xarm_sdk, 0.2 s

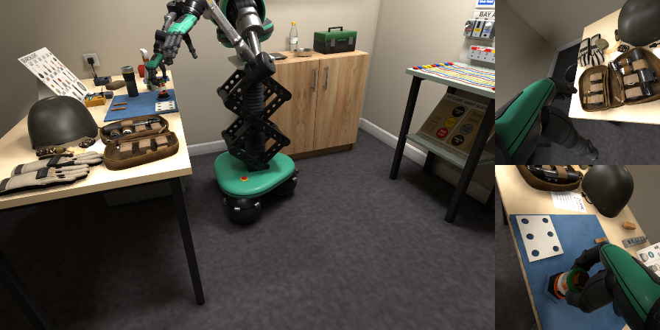R 453 3 847, -9 -3 -100, 74 66 -9, 32, tips 15 21 124, 24 69 125, 6 68 125, -10 43 56, -22 42 51. L 346 478 1031, 0 1 -100, -85 -53 -1, 96, tips 15 12 123, 21 -106 124, 4 -106 125, -12 -107 122, -28 -104 102. Base. Camera 377 1552 1207, -19 -84 -51, -97 25 -5
right.set_servo_cartesian([452.9, 3.5, 846.9, -175.0, -2.2, 131.5])
right.set_gripper_position(282)
right.move_thumb(15.0, 21.5, 124.1)
right.move_index(23.5, 68.9, 125.0)
right.move_middle(5.8, 67.7, 124.8)
right.move_ring(-10.3, 43.2, 56.1)
right.move_little(-22.0, 41.8, 50.5)
left.set_servo_cartesian([345.5, 478.4, 1030.9, -179.6, 0.7, -57.9])
left.set_gripper_position(850)
left.move_thumb(15.1, 12.0, 123.1)
left.move_index(21.1, -105.7, 124.2)
left.move_middle(4.0, -106.2, 125.3)
left.move_ring(-12.5, -106.9, 121.5)
left.move_little(-28.1, -104.4, 102.2)
base.move(0.0, 0.0, 0.0)

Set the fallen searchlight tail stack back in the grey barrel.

right.set_servo_cartesian([451.7, 4.3, 845.9, -175.0, -1.4, 131.5])
right.set_gripper_position(151)
right.move_thumb(16.0, 36.4, 120.8)
right.move_index(22.0, 60.1, 123.1)
right.move_middle(6.4, 60.6, 122.1)
right.move_ring(-10.6, 42.7, 55.9)
right.move_little(-21.3, 40.9, 51.0)
left.set_servo_cartesian([345.4, 478.4, 1030.9, -179.6, 0.6, -57.9])
base.move(0.1, -0.1, 0.0)
